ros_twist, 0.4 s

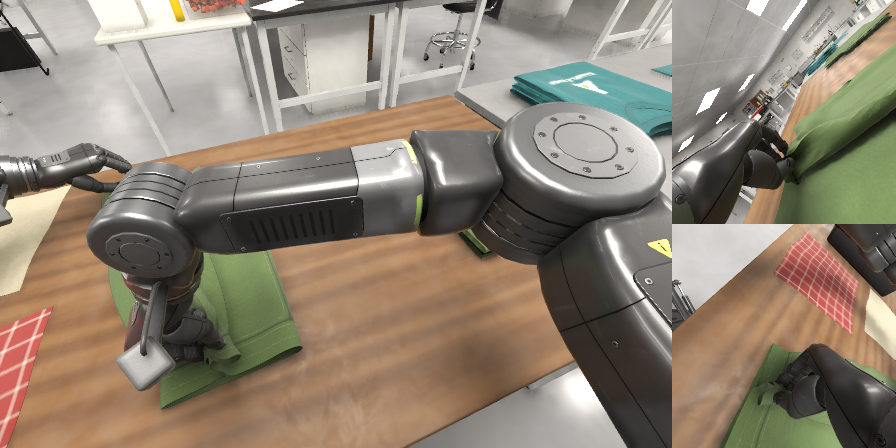R 294 213 38, 14 -29 -95, -40 86 -32, 2, tips 13 34 125, 22 50 125, 4 51 127, -13 49 122, -28 49 110. L 583 514 40, 44 -27 -86, -61 61 -50, 0, tips 21 -46 122, 22 -63 125, 3 -48 126, -12 -49 122, -28 -51 110. Base. Head 9 36. Camera 189 17 421, 66 12 -74, 14 -99 -3

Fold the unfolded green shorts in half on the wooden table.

right_twist: {linear: {x: 0.000, y: 0.001, z: -0.004}, angular: {x: 0.00, y: 0.00, z: 0.00}}
right_gripper: {position: 0.000}
right_thumb: {thumb_x: 0.000, thumb_y: 0.000, thumb_z: 0.000}
right_index: {index_x: 0.000, index_y: 0.000, index_z: 0.000}
right_middle: {middle_x: 0.000, middle_y: 0.000, middle_z: 0.000}
right_ring: {ring_x: 0.000, ring_y: 0.000, ring_z: 0.000}
right_little: {little_x: 0.000, little_y: 0.000, little_z: 0.000}
left_twist: {linear: {x: -0.002, y: 0.003, z: -0.006}, angular: {x: 0.00, y: 0.00, z: 0.00}}
left_gripper: {position: 0.000}
left_thumb: {thumb_x: 0.000, thumb_y: 0.000, thumb_z: 0.000}
left_index: {index_x: 0.000, index_y: 0.000, index_z: 0.000}
left_middle: {middle_x: 0.000, middle_y: 0.000, middle_z: 0.000}
left_ring: {ring_x: 0.000, ring_y: 0.000, ring_z: 0.000}
left_little: {little_x: 0.000, little_y: 0.000, little_z: 0.000}
cmd_vel: {linear: {x: 0.000, y: 0.000}, angular: {z: 0.000}}
head: {pan: 0.00, tilt: 0.00}
